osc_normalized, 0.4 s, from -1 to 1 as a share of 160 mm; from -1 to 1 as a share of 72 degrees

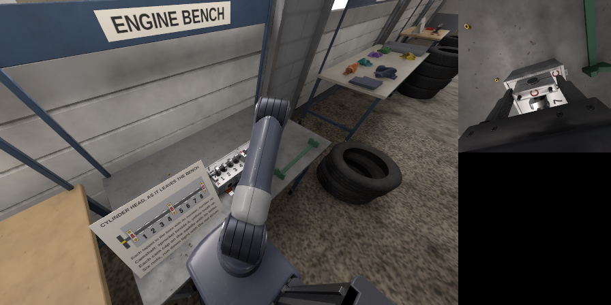R 388 -514 145, 0 2 -100, -100 1 0, 84. Base. Head -40 48. Camera 1 100 778, 51 -43 -74, -65 -76 0

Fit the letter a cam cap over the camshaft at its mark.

[0.014, 0.005, 0.153, 0.000, -0.001, 0.004, -0.53, 0.000, 0.000, 0.000, 0.000, 0.000]
